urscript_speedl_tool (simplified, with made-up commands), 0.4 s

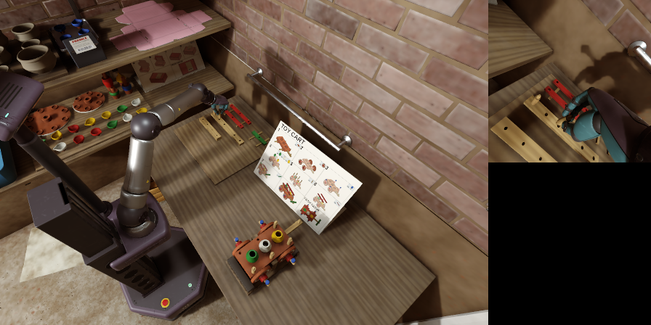R -138 951 1024, 0 100 0, 70 0 72, 5, tips 15 36 124, 24 57 125, 6 55 125, -10 42 57, -22 41 51. Base. Camera 1865, 0 81 59, 100 1 0

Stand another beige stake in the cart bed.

speedl(in_tool([-0.203, -0.124, -0.039, -0.01, 0.00, 0.00]), a=5)
rq_move(255)
set_thumb([0.000, 0.000, 0.000])
set_index([0.000, 0.000, 0.000])
set_middle([0.000, 0.000, 0.000])
set_ring([0.000, 0.000, 0.000])
set_little([0.000, 0.000, 0.000])
set_base([0.000, 0.000, 0.000])
